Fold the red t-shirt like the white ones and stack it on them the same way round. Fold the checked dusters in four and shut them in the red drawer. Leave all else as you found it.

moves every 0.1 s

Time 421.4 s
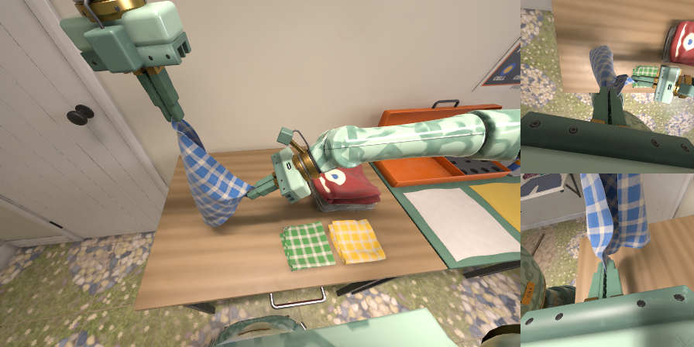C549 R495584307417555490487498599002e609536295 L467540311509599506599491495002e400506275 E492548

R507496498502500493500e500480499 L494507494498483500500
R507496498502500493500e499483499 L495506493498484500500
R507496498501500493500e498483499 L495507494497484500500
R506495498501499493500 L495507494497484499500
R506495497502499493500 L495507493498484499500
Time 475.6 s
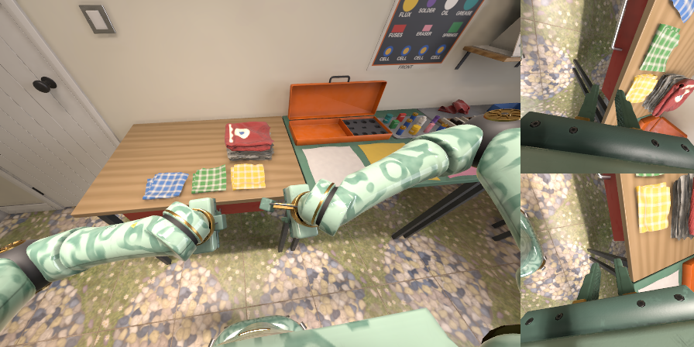C549 R518611309480587544488453587023e596544303 L471616303505586551487450586027e399583267 E492548

L477524502505497503500
L477524503505497503504
L477524505505497503500
L477524506505498503500
L478524507505498503500
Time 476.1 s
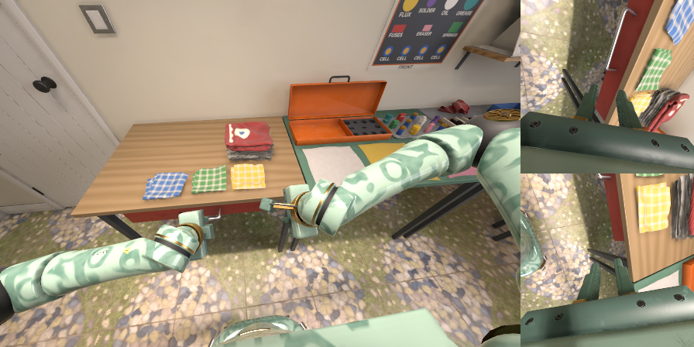C549 R518611309480587544488453587023e597544303 L460629306498581558486442580031e391585256 E492548

L478523508505499503500
L479523510505500502500
L479522511505500502503
L479522513505500503500
L479521514505500503500
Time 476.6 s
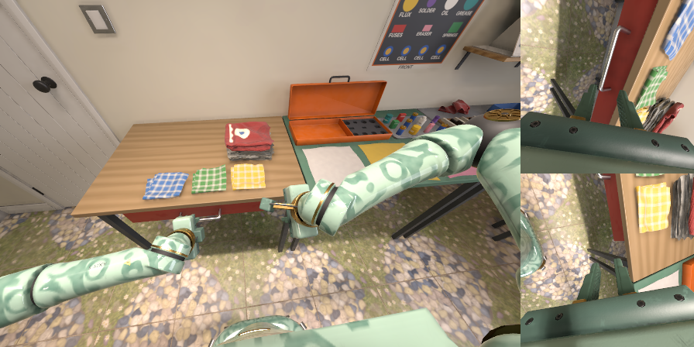C549 R518611309480587544488453587023e596544303 L449641312493575565488434574034e386584250 E492548

L480521515505500503500
L481520516504500503500e499498501
L485515514503499502500e500498503
L490510510503499501500
L494505505
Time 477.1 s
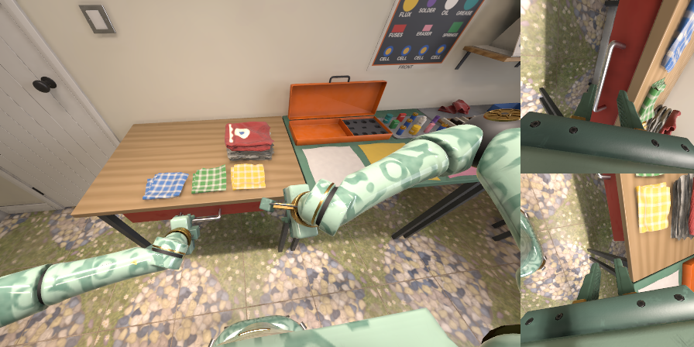C549 R518611309480587544488453587023e596544303 L441650319490571570490429570034e386584250 E492548

hold
L500500500
hold
L501501500500500500497
L501506503
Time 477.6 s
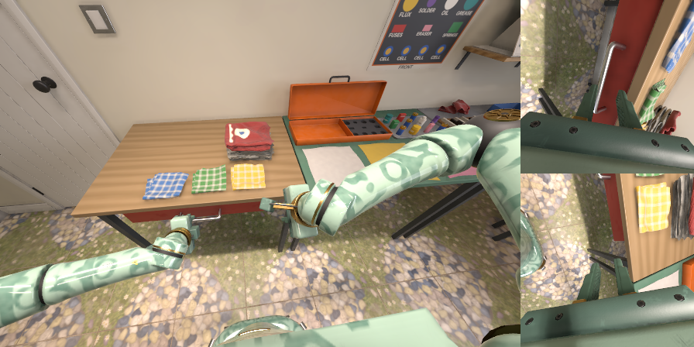C549 R518611309480587544488453587023e596544303 L441650319490571570490429570031e386584250 E492548

L501513506
L501516508499501500500
L501515508
L501509505
hold
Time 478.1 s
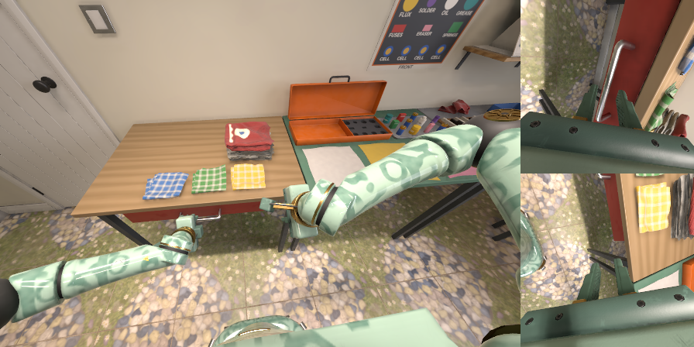C549 R518611309480587544488453587023e596544303 L441657323491571570491430571031e389587252 E492548

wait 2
L500500500
L500501501
L500503503
L499504504
L499504504
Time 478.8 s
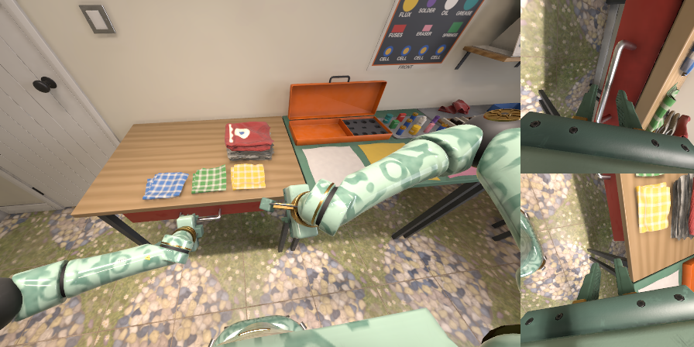C549 R518611309480587544488453587023e596544303 L441658324491571570491430571031e390587252 E492548

L499503503
L500503504
L500503504501500500500
L499504504
L499504503
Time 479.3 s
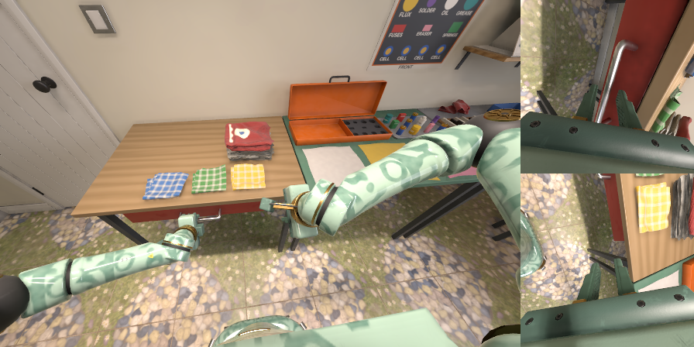C549 R518611309480587544488453587023e596544303 L441660326491571570491429570031e391588253 E492548

L499504503
L499504504
L499503504
L500503504500499500500
L500503503
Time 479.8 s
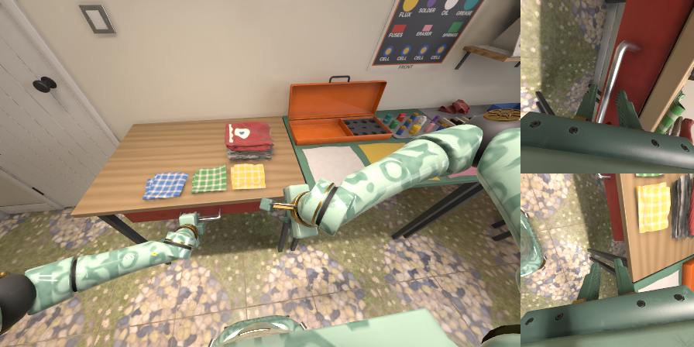C549 R518611309480587544488453587023e596544303 L440663328490570570491429570031e393588254 E492548

L500503502
hold
hold
hold
L500499500500500500487
hold
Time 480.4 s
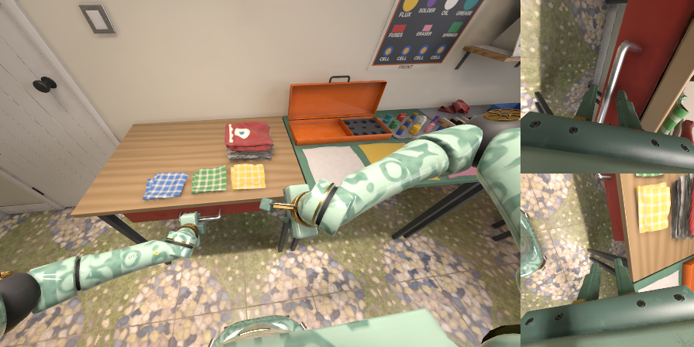C549 R518611309480587544488453587023e596544303 L440663329490571570490429570020e393589255 E492548

L500500500
hold
L500500499500500500491
hold
L500501498500500500496
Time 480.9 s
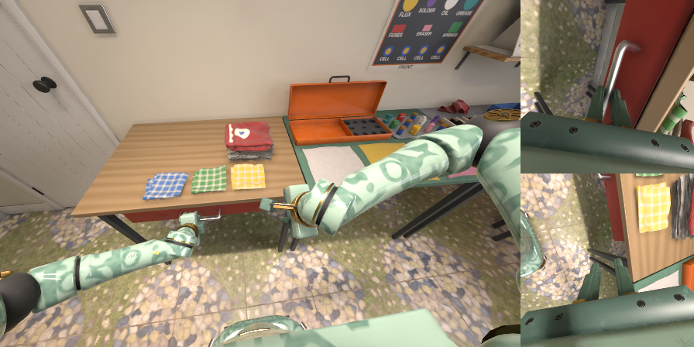C549 R518611309480587544488453587023e596544303 L440663329490570570490429570012e393589255 E492548

hold
hold
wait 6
L500501497
L500501496
L501501494
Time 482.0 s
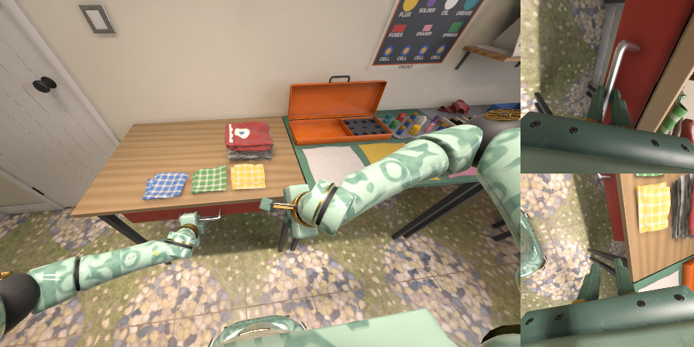C549 R518611309480587544488453587023e596544303 L440663329490570571491429569012e393589254 E492548

L501501492
L501501490
L502501488
L502501486
L503501484
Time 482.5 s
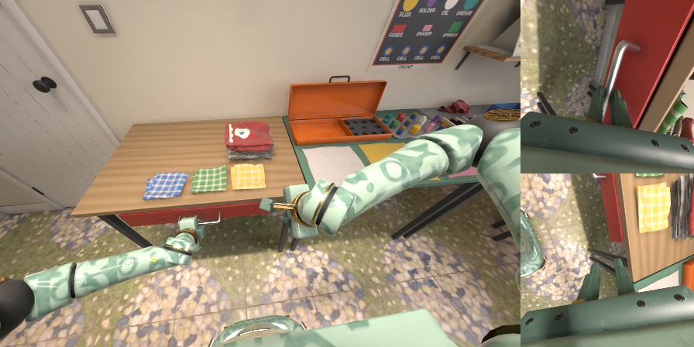C549 R518611309480587544488453587023e596544303 L441663324490570571491429569012e392590252 E492548

L504501481
L504501478
L505501477
L505501476499500499500
L506501475
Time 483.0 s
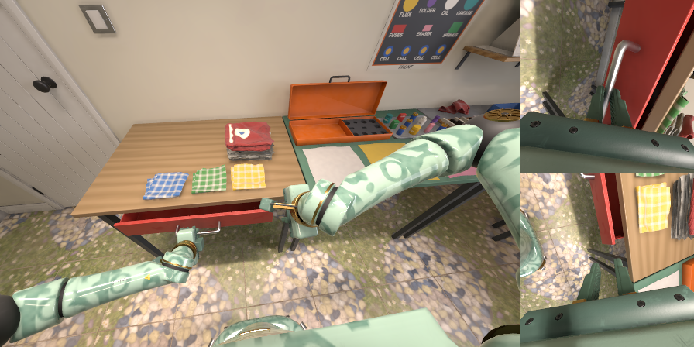C549 R518611309480587544488453587023e597544303 L442663314489570571491429569012e390591246 E492548

L506501474
L506501474499501498500
L507500474498502498500
L507500475
L507500475
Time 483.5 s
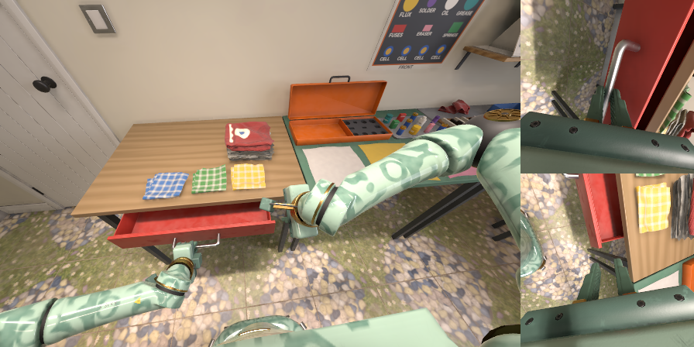C549 R518611309480588544488453587023e597544303 L443663301490571570492430571012e388592239 E492548

L507500477499501499500
L507500478
L506499481499503499500
L506499484
L505499487499503499500
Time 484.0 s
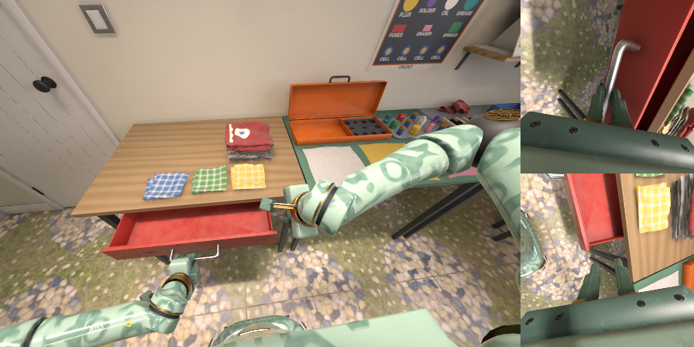C549 R518611309480588544488453587023e597544303 L444663292491572569493430571012e386592234 E492548

L505499489
L504499492
hold
hold
hold
L504499497
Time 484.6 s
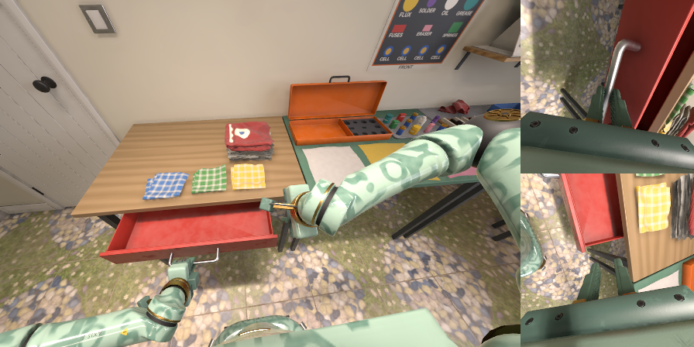C549 R518611309480587544488453587023e597544303 L444663289492572569493431572012e386592232 E492548

L504499495500502500500
L504499493
L504499492500503500500
L504499491
L503499492
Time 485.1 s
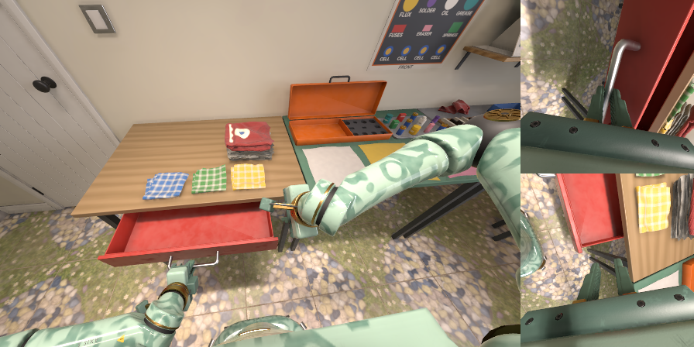C549 R518611309480588544488453587023e597544303 L445663286493572569494431572012e385592231 E492548

L503499492
L503499492500501500500
L503499492
L503499492
L503499492
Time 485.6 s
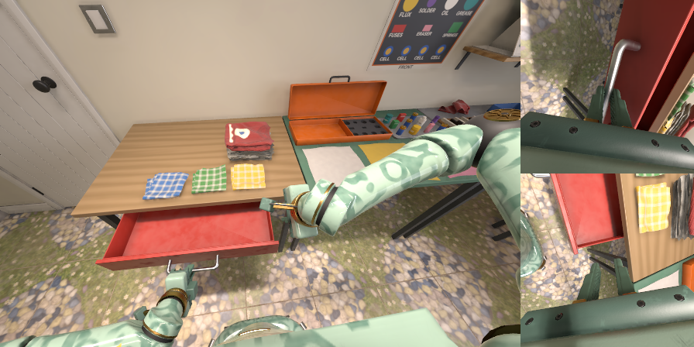C549 R518611309480587544488453587023e597544303 L445663283493572569493430572012e385592229 E492548

L503499492
L503499492500501500500
L503499492
L503499492
L503499492
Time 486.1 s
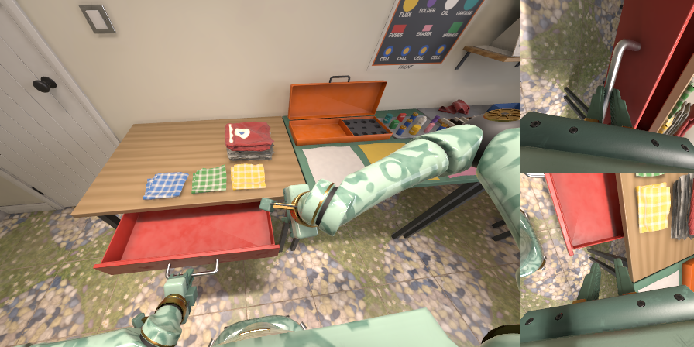C549 R518611309480587544488453587023e597544303 L445663280493572569493430571012e385592227 E492548

L502499492
L502499492
L502499492
L502499492
L502499492
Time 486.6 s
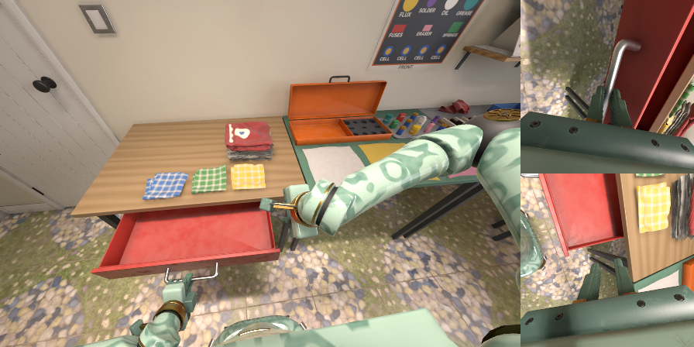C549 R518611309480587544488453587023e597544303 L445663277493572569493430571012e385593225 E492548

L502499493500501500500
L502499493
L502499492
L502499492
L502499492
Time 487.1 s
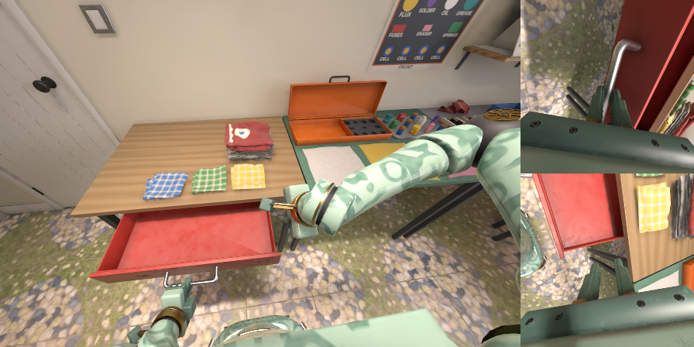C549 R518611309480587544488453587023e597544303 L446663274493572569493430571012e384593224 E492548

L502499492
L502499492
L502499492
L502499492
L502499492
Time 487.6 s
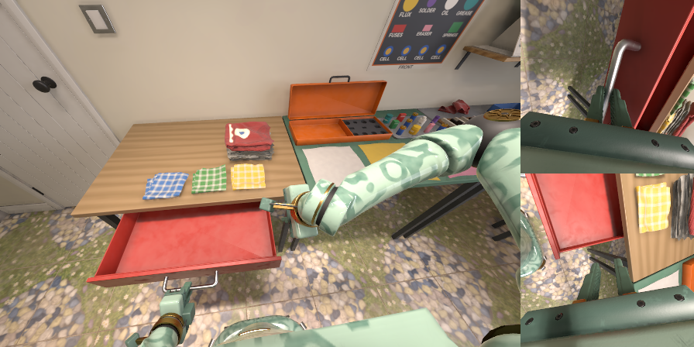C549 R518611309480587544488453587023e597544303 L446663271494572569493430571012e384593222 E492548

L502499492
L501499492
L501499492
L501499492
L501499492
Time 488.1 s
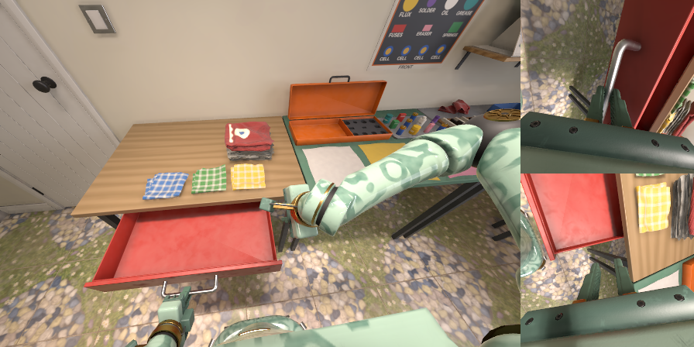C549 R518611309480587544488453587023e596544303 L446663268494572569493430571012e384593220 E492548

L501499492
L501500492
L501500492
L501500492
L501500492
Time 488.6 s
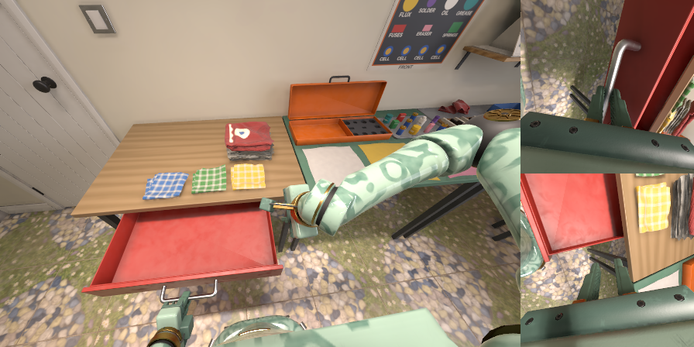C549 R518611309480587544488453587023e596544303 L447663265494572570493430571012e384593218 E492548

L501500492
L501500491
L501500489
L500499499500500500500
hold
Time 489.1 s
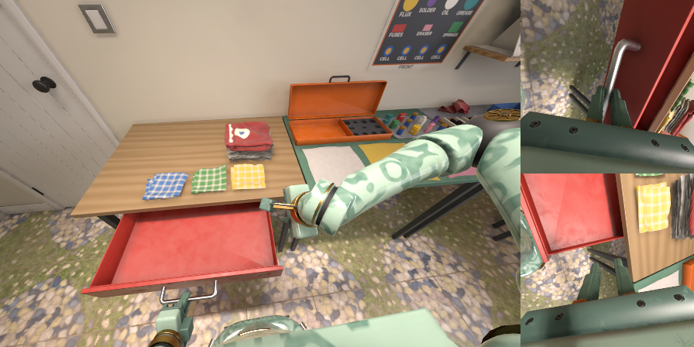C549 R518611309480587544488453587023e596544303 L447663264494571570493429570012e384593218 E492548

hold
hold
hold
L500499499500500500510
hold
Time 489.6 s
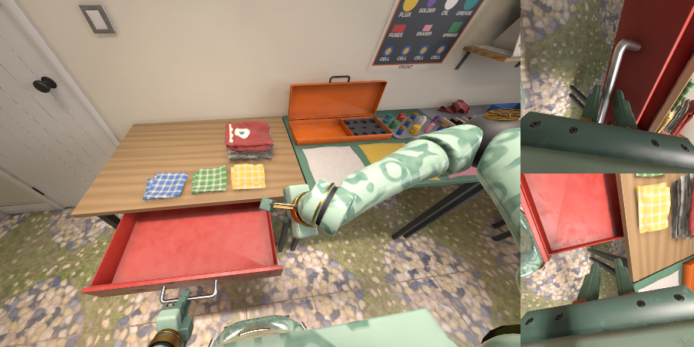C549 R518611309480587544488453587023e596544303 L447663264494571570493429570022e384593218 E492548

L500500499500500500506
hold
L500500500
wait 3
L501496495
L501491489
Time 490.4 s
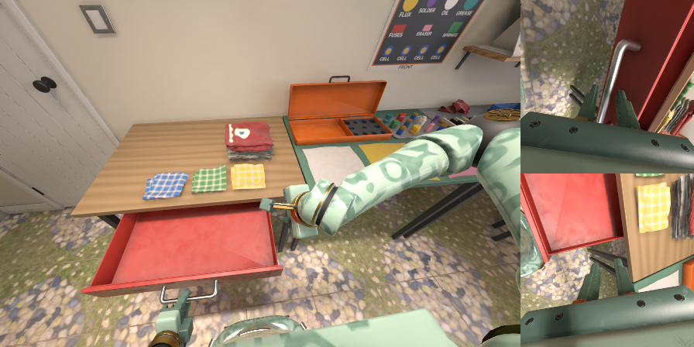C549 R518611309480587544488453587023e596544303 L447662263494571570493430571028e384593217 E492548

L501483486
R500500500500501500503 L502476488499499500500
R500500500500503501500 L503472495498498499500
R500500501500504501500 L502470503497498498503
R500500502499504501500 L503472510497498498500e496495506
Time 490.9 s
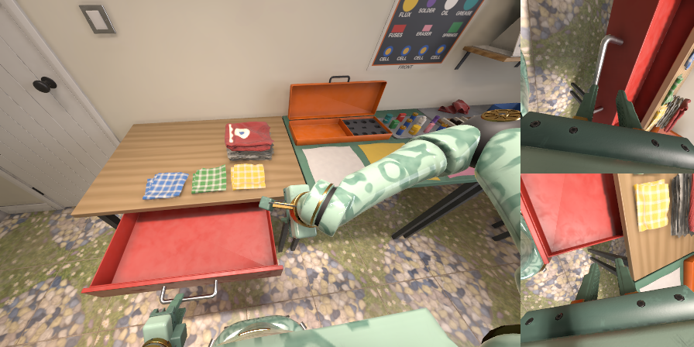C549 R518611309481587545492453588026e596544303 L448648260494574567490432573031e382590214 E492548

R499500503499503501500 L504475515496498498500e498499511
R499501504499502501500 L505481522496499497500
R498501505499501500503 L506487526496500497500
R498501505498500500500 L507490529496500498500
R497501505498499500503 L507492529496500498503
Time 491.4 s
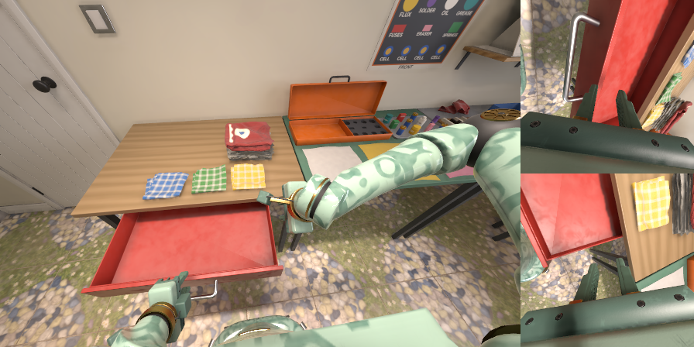C549 R517611311481588543494456589030e596544303 L451640273496579562486439578031e382591221 E492548

R498502506 L507492529496500498500
R497502506499500499500 L507491529496500498500
R497503507498500499500 L508491529495500499500e509504526
R497503508497500499500 L510491528494500499503
R497503507 L512491527494500498500
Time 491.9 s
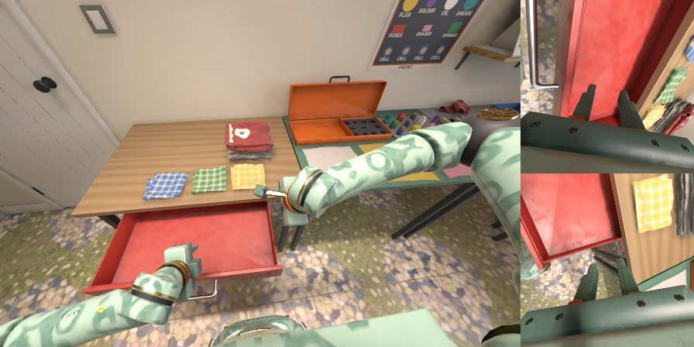C549 R516613315482590539493459591030e594544304 L455637288498584554485446583037e387593233 E492548

R496503507498499500503 L513491526494501498500
R496504508497499499500 L513491526494501498500
R496505509497500499500 L514491526494500498500
R495505510497500499500 L514491526494500499500
R495505510497500499503 L514491526493501499503
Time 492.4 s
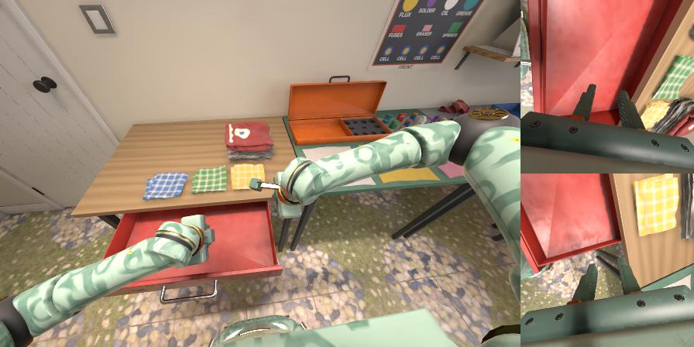C549 R514616320484592535492464593036e592545305 L462632302501590544484457589037e396595247 E492548

R495504511498499499500 L513492526493501498500
R495505511497499500500 L513492527494500498500
R495505512496500499500 L514492526494501499500
R495505512496500499500 L515492526495501499500
R494505512496500499500 L515492526495502498500
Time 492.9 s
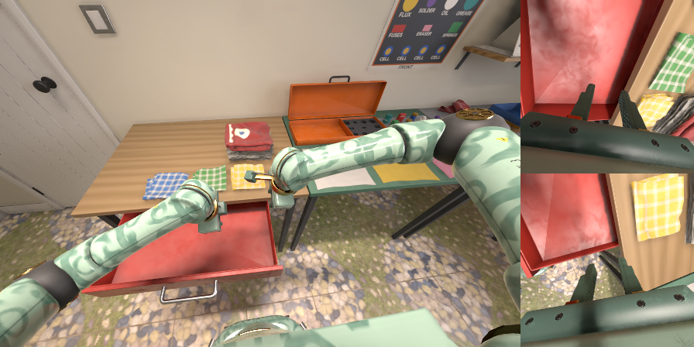C549 R511619326485595529491470595036e588546306 L470629316504594533485468593040e405593261 E492548

R494506512496499499503 L515492525495502498500
R494506513495499499500 L515492525494501499500
R494507515495500499500 L515493526494501499500
R494508516495500499500 L514494527495502499500
R493509517495499499500 L512495527495502498500
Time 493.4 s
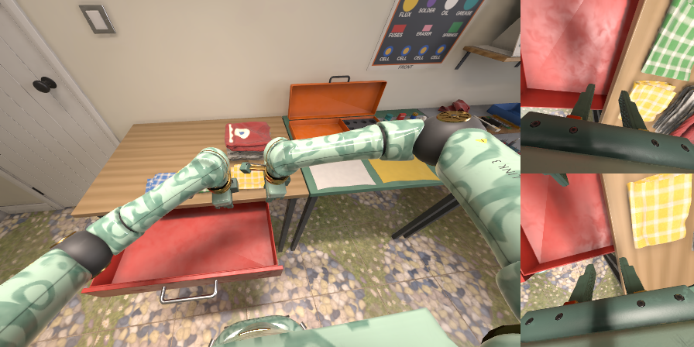C549 R508623334487597519489479597039e583547308 L478626329506597523488478597040e416588273 E492548

R493509520495499499500 L509497528494502498500
R493510522495500499500 L507500528493501498500
R492511524494500499500 L504505528494500499500
R492512525494500499500 L502509528494500499500
R492513525494500499500 L499513527494500499500
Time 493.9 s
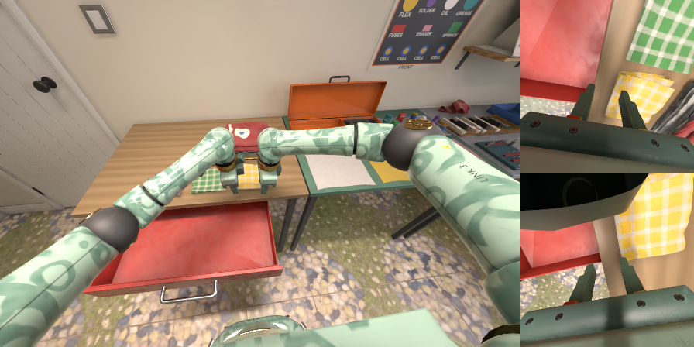C549 R504629347489599508488491599039e572552309 L481628344509599510489491599040e429581282 E492548

R492513524495500499500 L498515525495500499500
R493510520496500500500 L498514519497500500500
R495507515497500500500 L498510513498500500500
R498503508 L498505507
hold
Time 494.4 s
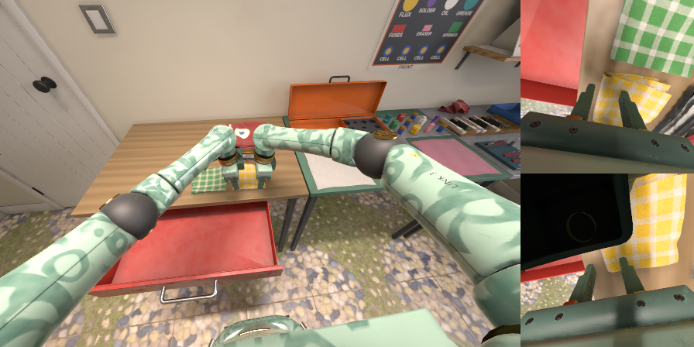C549 R502633354489599501488497599039e561558309 L480633352510599504489497599040e439576286 E492548

hold
hold
R500502500 L500503500
R500505501 L500505500
R500507502 L501507500
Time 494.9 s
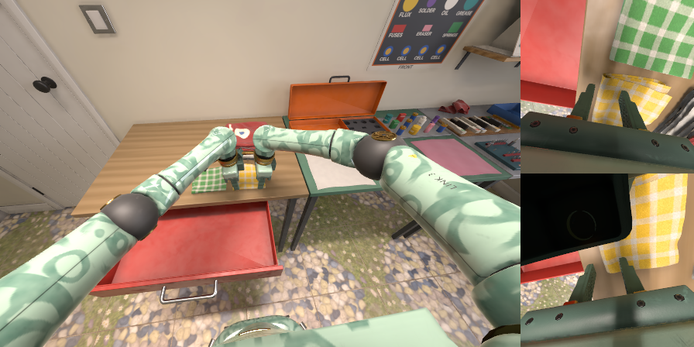C549 R502635355489599502488497599039e560558309 L480635352510599504489497599040e440576286 E492548

R501509502 L501509501
R501510502501500500500 L501510501
R500510503 L501510501
R500508502 L501508501
R500506501 L501505501
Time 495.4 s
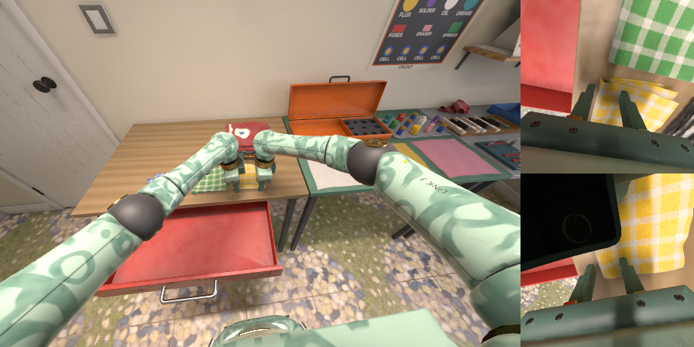C549 R502640356489599503488496599039e558561308 L480640353510599504489497599040e443576286 E492548

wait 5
R500499500
hold
hold
R500499500 L500500500
R500500500 L500501500
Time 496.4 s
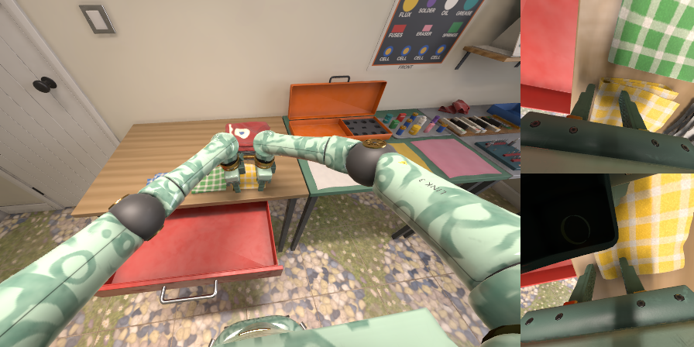C549 R502640357489599503488496599039e557562308 L480640353510599505489497599040e443576286 E492548

hold
R500501499 L500501499
R499501499 L500501499
R499502500 L500501499
L500501500
